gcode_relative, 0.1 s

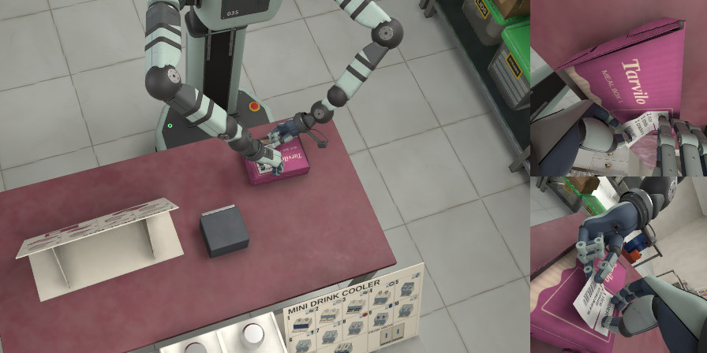R 493 -12 71, 7 0 -100, 28 96 2, 21, tips 13 23 105, 18 57 106, 4 56 105, -11 56 103. L 434 6 84, 34 -92 -19, 56 4 83, 0, tips 13 -33 105, 14 -45 105, 5 -38 52, -8 -36 47. Base. Camera 1291 -494 1876, -38 23 -90, 31 94 11

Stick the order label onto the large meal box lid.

T1 G91 G1 X0.0 Y0.0 Z0.0 A0.0 B0.0 C0.0 S19.3
T2 G91 G1 X-3.9 Y1.0 Z0.0 A0.0 B0.0 C0.0 S6.0
T2 M100 (thumb) 0.0 2.7 0.0
T2 M100 (index) -0.5 -3.5 -0.5
T2 M100 (middle) 0.0 0.5 1.6
T2 M100 (ring) 0.0 1.0 2.5
